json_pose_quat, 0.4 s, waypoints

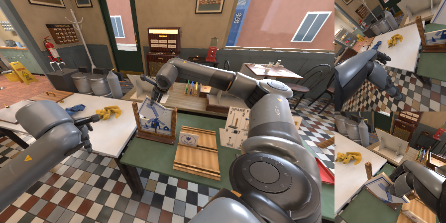R 616 -258 383, 15 35 -92, 81 -59 -9, 2, tips 17 36 123, 24 55 125, 6 54 125, -13 52 121. L 541 70 361, 0 0 -100, -100 0 0, 96, tips 17 13 122, 29 -106 123, 6 -107 125, -18 -107 121. Base. Head -32 38. Camera 124 -48 726, 67 -42 -61, -53 -85 0
{"right": {"position": [0.616, -0.258, 0.383], "rotation": [0.124, -0.878, -0.438, -0.150], "gripper": 0.002, "thumb": [0.017, 0.036, 0.123], "index": [0.024, 0.055, 0.125], "middle": [0.006, 0.054, 0.125], "ring": [-0.013, 0.052, 0.121]}, "left": {"position": [0.541, 0.070, 0.361], "rotation": [0.001, -0.707, 0.707, 0.001], "gripper": 0.096, "thumb": [0.017, 0.013, 0.122], "index": [0.029, -0.106, 0.123], "middle": [0.006, -0.107, 0.125], "ring": [-0.018, -0.107, 0.121]}, "base": [0.000, 0.000, 0.000], "head": [-0.561, 0.657]}

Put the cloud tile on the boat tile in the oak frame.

{"right": {"position": [0.710, -0.236, 0.439], "rotation": [0.026, -0.906, -0.422, -0.012], "gripper": 0.000, "thumb": [0.022, 0.073, 0.105], "index": [0.022, 0.035, 0.115], "middle": [0.006, 0.043, 0.119], "ring": [-0.012, 0.045, 0.118]}, "left": {"position": [0.541, 0.071, 0.361], "rotation": [0.000, -0.707, 0.707, 0.000]}, "base": [0.000, 0.000, 0.001], "head": [-0.559, 0.658]}
